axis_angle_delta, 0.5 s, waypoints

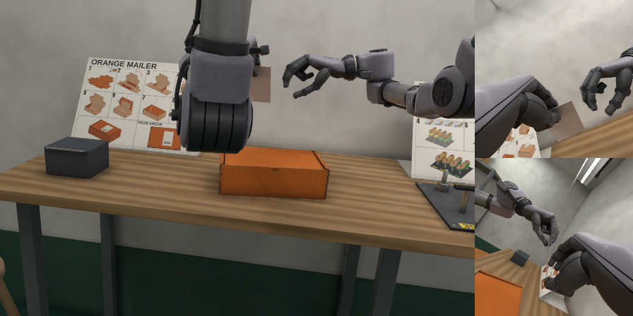R 543 -21 245, 15 66 -74, 26 70 67, 21, tips 15 28 124, 22 65 125, 5 65 125, -11 40 66, -27 38 60. L 543 81 285, 55 -42 -72, -72 19 -67, 0, tips 15 -41 123, 21 -52 125, 5 -54 124, -12 -43 56, -28 -40 51. Base. Camera -469 310 371, 94 -18 -29, -17 -98 6

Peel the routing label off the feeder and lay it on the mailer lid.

right position: 0.0 0.0 0.0; rotation: 0.97 -0.17 -0.17 0.1; thumb: 0.0 0.0 0.1; index: 0.0 0.0 0.1; middle: 0.0 -0.1 0.0; ring: 0.0 0.0 0.1; little: 0.0 0.0 0.0
left position: 0.1 0.0 0.0; rotation: 0.52 -0.36 0.78 0.1; thumb: 0.1 -0.8 -0.3; index: -0.1 0.7 -0.3; middle: 0.0 0.3 -0.2; ring: 0.0 0.0 0.0; little: 0.0 0.1 0.1
base: -3.3 -11.5 8.2
